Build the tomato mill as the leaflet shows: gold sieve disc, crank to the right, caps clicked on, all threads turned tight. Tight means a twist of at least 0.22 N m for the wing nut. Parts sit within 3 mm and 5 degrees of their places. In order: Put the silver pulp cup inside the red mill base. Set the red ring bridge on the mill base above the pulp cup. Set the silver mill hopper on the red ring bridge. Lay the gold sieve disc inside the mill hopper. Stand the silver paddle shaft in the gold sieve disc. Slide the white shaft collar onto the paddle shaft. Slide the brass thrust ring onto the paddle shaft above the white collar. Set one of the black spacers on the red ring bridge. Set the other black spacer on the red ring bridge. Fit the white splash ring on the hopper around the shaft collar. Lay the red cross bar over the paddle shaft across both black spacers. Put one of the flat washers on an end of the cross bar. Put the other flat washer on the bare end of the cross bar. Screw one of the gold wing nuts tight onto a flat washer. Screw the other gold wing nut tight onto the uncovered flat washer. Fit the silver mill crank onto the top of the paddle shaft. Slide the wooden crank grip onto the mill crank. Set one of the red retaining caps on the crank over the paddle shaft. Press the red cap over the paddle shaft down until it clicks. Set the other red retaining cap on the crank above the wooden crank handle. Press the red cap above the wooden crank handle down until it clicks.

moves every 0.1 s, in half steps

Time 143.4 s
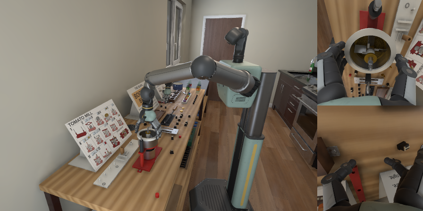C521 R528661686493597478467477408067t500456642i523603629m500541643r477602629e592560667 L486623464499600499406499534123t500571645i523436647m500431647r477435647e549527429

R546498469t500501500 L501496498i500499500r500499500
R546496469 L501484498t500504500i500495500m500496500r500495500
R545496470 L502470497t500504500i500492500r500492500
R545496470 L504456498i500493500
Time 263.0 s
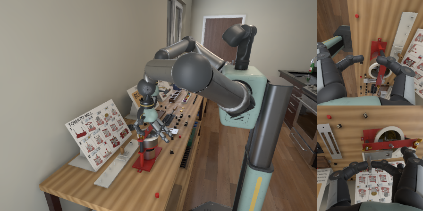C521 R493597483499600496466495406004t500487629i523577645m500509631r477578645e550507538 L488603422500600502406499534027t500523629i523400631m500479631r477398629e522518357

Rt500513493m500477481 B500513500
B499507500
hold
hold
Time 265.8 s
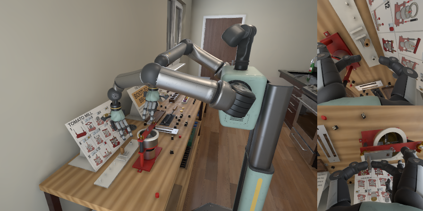C521 R494604482498600494465494406004t500487629i523577645m500508631r477578645e547511538 L443631473500600501432499574038t500528629i523400631m500473631r477398629e497533423

L521600496501512503500e483568493
L523590497
L516572496500502500500
L511548497
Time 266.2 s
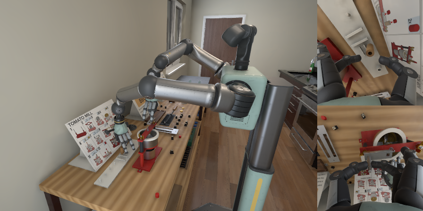C521 R494604481498600494465494406004t500487629i523577645m500508631r477578645e547511538 L446649472500600501436499577038t500528629i523400631m500473631r477398629e494545421

L507522500
L504504500
Rm500477480
L504498500
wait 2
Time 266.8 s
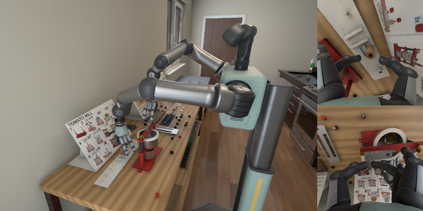C521 R494604482498600494465494406004t500487629i523577645m500508631r477578645e547511538 L446651472499600501436499577038t500528629i523400631m500473631r477398629e494547421

R502498504
R504498505
hold
hold
hold
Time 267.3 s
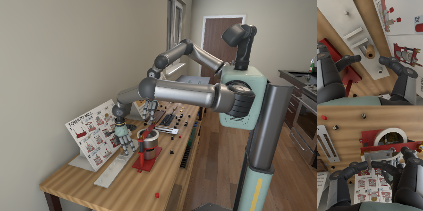C521 R494604482498600494465494406004t500487629i523577645m500508631r477578645e547511538 L446651473499600501436499577038t500528629i523400631m500473631r477398629e494547421

R501498494
R500498488499498502500
R499498486
R498498487501500503500
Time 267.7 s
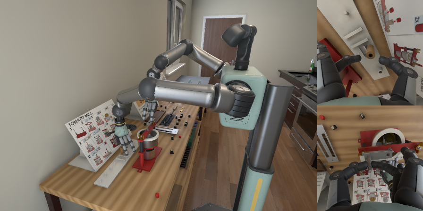C521 R493604480498600494466493406004t500487629i523577645m500508631r477578645e547511537 L446651473499600501436499577038t500528629i523400631m500473631r477398629e494547421

R498498487
R498498487
R499498486
R500500488499498502500
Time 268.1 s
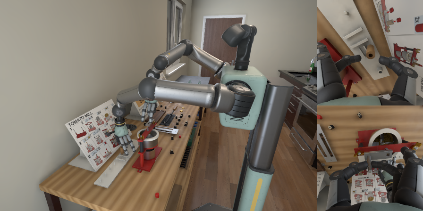C521 R492604477497600494466494406004t500487629i523577645m500508631r477578645e546512534 L446651472499600501436499577038t500528629i523400631m500473631r477398629e494547421

R501510494
R503518499
R503520502
R503514502
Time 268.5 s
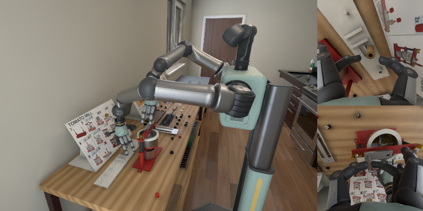C521 R492608476496600494467493406004t500487629i523577645m500508631r477578645e545514534 L446651473499600501436499577038t500528629i523400631m500473631r477398629e494547421

R503510502
R504508500
hold
hold
